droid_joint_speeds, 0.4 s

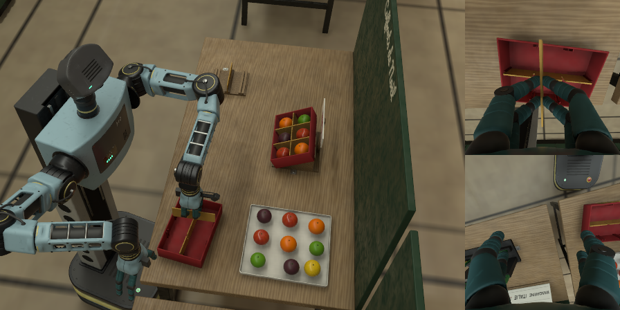R joints -3 119 11 117 -61 83 119, 387 -352 238, 0 0 -100, 0 100 0, 112, tips 19 -66 131, 19 66 131, -19 66 131, -19 -66 131. L joints 100 8 -101 93 -81 81 4, 410 -46 122, 0 1 -100, 20 -98 -1, 0, tips 19 5 130, 19 -8 131, -19 -8 131, -19 6 130. Torso joints 699. Base. Camera 859 -834 1581, -23 57 -79, 92 38 1

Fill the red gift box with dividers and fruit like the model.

[-0.01, 0.01, 0.01, 0.00, 0.01, 0.00, 0.01, 0.00, 0.000, 0.000, 0.000, 0.000, 0.000, 0.000, 0.000, 0.000, 0.000, 0.000, 0.000, 0.000, -0.09, -0.30, 0.00, -0.34, -0.01, 0.00, -0.18, 1.00, 0.000, 0.000, 0.000, 0.000, 0.000, 0.000, 0.000, 0.000, 0.000, 0.000, 0.000, 0.000, 0.000, 0.000, 0.000, 0.000]
